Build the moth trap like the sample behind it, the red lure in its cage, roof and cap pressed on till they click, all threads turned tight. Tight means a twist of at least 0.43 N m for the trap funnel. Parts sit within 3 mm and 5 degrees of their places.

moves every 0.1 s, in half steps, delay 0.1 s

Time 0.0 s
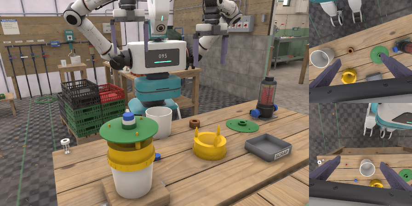C520 R473525491500600500595500531128e407482516 L561541489500600500595500531128e603486551

hold
R500496500 L500496500
R500484500e500484500 L500484500e500484500
R500468500e500468500 L500468500e500468500
R500456500e500458500 L500456500e500458500
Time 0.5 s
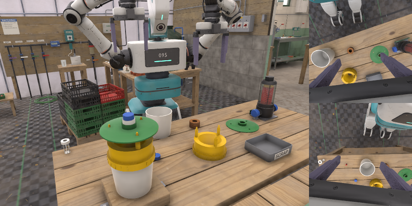C520 R473522491500600500595500531128e407480516 L561538489500600500595500531128e603485551

R500450500e503456503 L500450500e497456500
R500454500e501458501 L500454500e497458500
R500458500e500460500 L500458500e500460500
R500460500e500460500 L500462500e501460499
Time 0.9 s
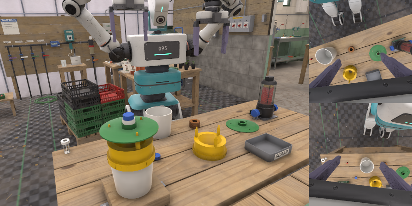C520 R473511491500600500595500531128e407471517 L561528490500600500595500531128e602475551

R500462500e500460500 L500462500e500460500
R500462500e500460500 L500462500e500460500
R500460500e500460500 L500460500e500460500
R500462500e500460500 L500462500e501462499
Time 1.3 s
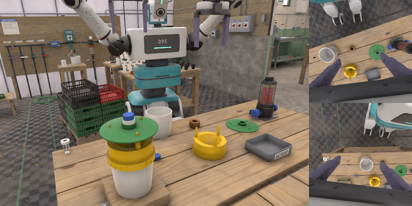C520 R473502491500600500595500531128e407462517 L561519490500600500595500531128e602466551

R500470500e497464497 L500470500e503462500
R500486500e494476497 L500486500e503474500
hold
hold
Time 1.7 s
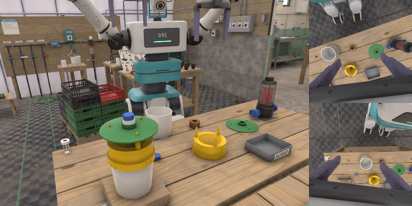C520 R473497491500600500595500531128e407454516 L561514490500600500595500531128e603459551

hold
hold
hold
B499500494
B497500479
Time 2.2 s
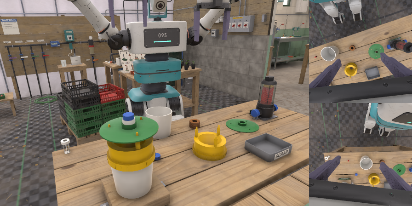C520 R473498491500600500595500531128e406454516 L561514490500600500595500531128e603459551

B495500462
L496498499 B493500448
B491501440
R499500501 B491501439
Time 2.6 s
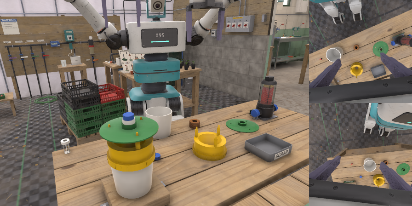C520 R463497496500600500598500520128e400454528 L551514485500600500598500521128e599459542

B492500445
R500498500 B494500456
B496500472
L503500500 B500500487
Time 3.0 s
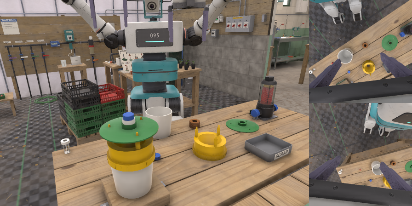C520 R448497507500600500600500504128e391454549 L533514481500600500600500504128e590459529

R504500498 L504500501 B510500487
B524500473
B537499456
R495504493 L495504493 B544498446
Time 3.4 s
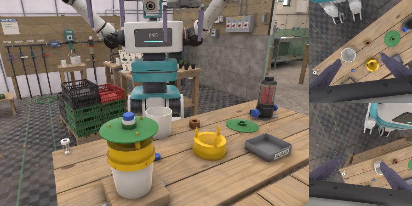C520 R444497507500600499600500498128e390454551 L528513476500600499600500498128e587459520

R496502499 B544497444
B538498451
B526499466
R503498503 B511500485
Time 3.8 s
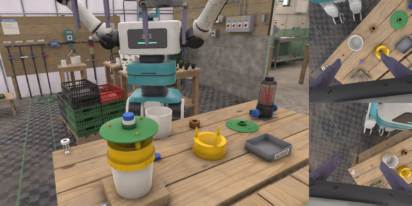C520 R430498497500600500598500481128e384454551 L507514453500600500598500482128e573459487

L504498504
hold
L501498501
hold
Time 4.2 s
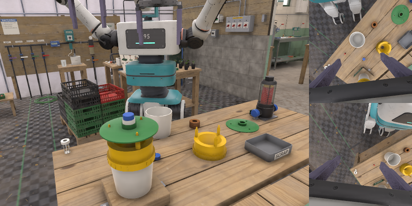C520 R428497496500600500598500479128e383454551 L504514451500600500598500479128e571459483

R500500497
hold
hold
hold
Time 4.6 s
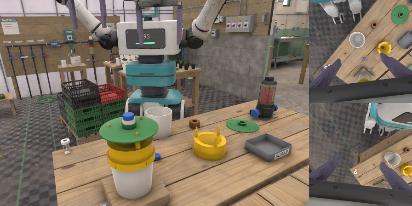C520 R428497496500600500598500479128e384454551 L504514450500600500598500479128e571459483

hold
Re509492511
Re518482522
Re524476527
Re527476527
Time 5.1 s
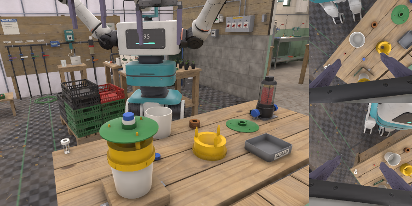C520 R428497496500600500598500479128e386452553 L504514450500600500598500479128e571459483

R500504503e521484524 L501502499500498500500
R497516516501504496500e493506520 L507510495500492500500
R490532532502508491500 L514520491500486500500
R486548546505510488500 L520530486500478500500
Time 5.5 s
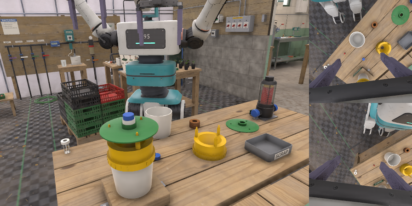C520 R428499497501600501597499478128e388450558 L505515450500600500598500482128e571459483

R489560557506514484500 L527534484500472500500
R495564565509520478500 L534538480500468500500
R498566568513522477500 L537540477500466500500
R501572565514522475500 L540540474500466500500e527510503
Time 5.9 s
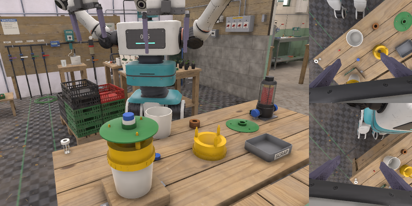C520 R426513511516599505592486464128e372466570 L512523446500600500600500505128e578463482

R503578556514524475500 L542538474500466500500
R504584549516522476500 L541536475500466500500
R505590542517520478500 L542536474500466500500
R509588529519520479500 L541534475499466499500
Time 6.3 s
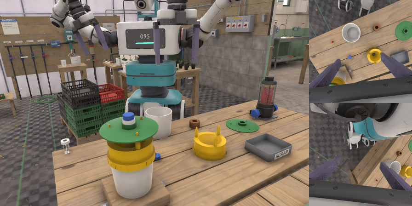C520 R426529522534594510583476449128e362486575 L520531441500600500596500528128e583465483

R512584519519520479500 L540534476499468499500e525526493
R520584505519518479500 L540534474500468500500e525530493
R528586490520518480500 L540536474500466500500e525530493
R531574477519516482500 L537534477500468500500e524532492
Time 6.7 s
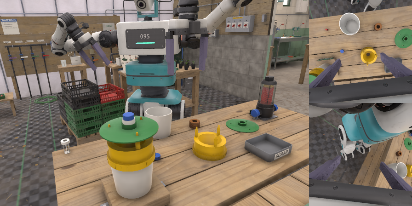C520 R430548526551584516569471434128e358525571 L529538435500600500586500552128e588470482

R534558468516514485500 L532532483500474500500e518526495
R530552463515514486500e492476488 L529530483500476500500e514520496
R529544459511512488500e500514470 L525528484500476500500e514522496
R531538456509510490500e512558457 L520528486500478500500e514528494
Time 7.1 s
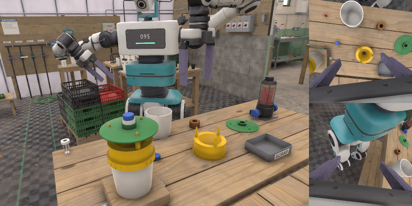C520 R437563521564574522557473422128e359529571 L536546431500600500572500569128e593476481

R534534453512510489500 L520530486499478499500
R542538444513512488500 L525538484499474499500
R550544432515512486500 L527548484500468500500
R555542423518510486500 L527554484500466500500e514532494
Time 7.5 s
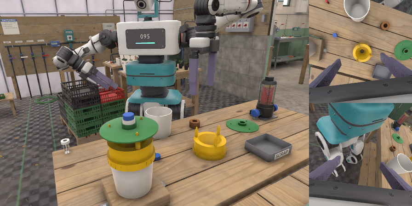C520 R445571510572566523549477416128e363545559 L541553428500600500558500581128e596481480

R556538419516510488500 L522554485500466500500e512536492
R555536418515510489500 L519556488500466500500
R555532418515510489500 L516558491500464500500
R556530416513508488500 L512560492500464500500e507532493
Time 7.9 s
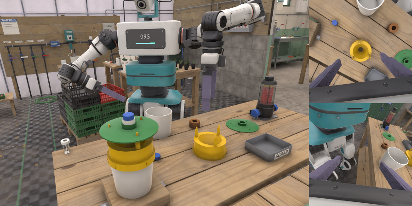C520 R457580493579555527541484410128e375560542 L547565424500600500534500594128e598487478

R555528415513508488500 L509560492500466500500e507534493
R555526415514508491500 L507556495500468500500e504528493
R555526415514508491500 L504548498500472500500e500516494
R552522418512508489500 L501540499499478501500e498510496
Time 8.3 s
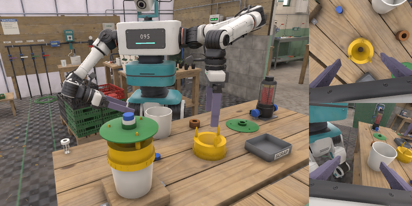C520 R470587474585544529536492407128e389566526 L549578423500600501508499600128e599494476

R547518424511508491500 L500530500500484500500e500510497
R537514437508506494500 L501516501500490500500
R527510452504506496500
R514506472503504497500 L500500500
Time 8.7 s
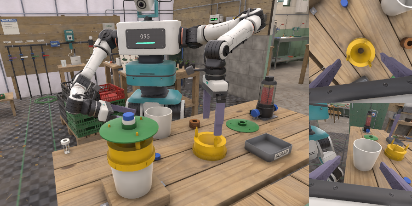C520 R481591459588536530532499405128e404565512 L549585423500600500495500600128e598496475

R504502490
hold
hold
hold
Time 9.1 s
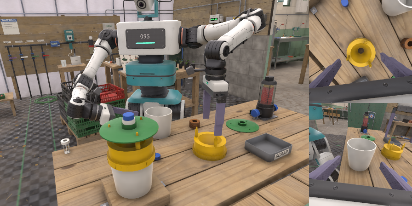C520 R483592455589534529531500405128e407564509 L549585423500600500495500600128e599496475

hold
R513502506 L499514501
R532506512 L497528503
R549514517 L499544504
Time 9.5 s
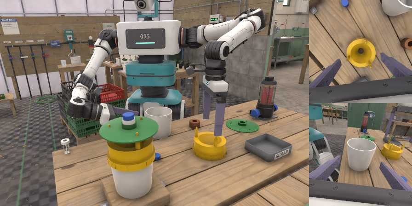C520 R485592456589534529531500405128e408565510 L549587423500600500495500600128e598497475

R561522519 L500554500e500536492
R565526520 L501558499
R563524519 L501556501
R552520517 L500544500
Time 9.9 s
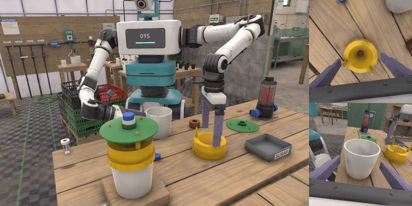C520 R497596460589534529531500405128e412568511 L549597423500600501495499600128e598503473

R538514512 L500530500
R519508506 L500516500
hold
hold
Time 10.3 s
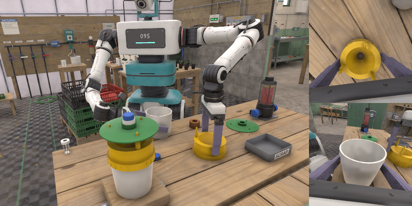C520 R505600463589534529531500405128e416570512 L549605423500600500495500600128e597506472

R500500500500500500477 L500500500500500500483
hold
hold
hold
hold
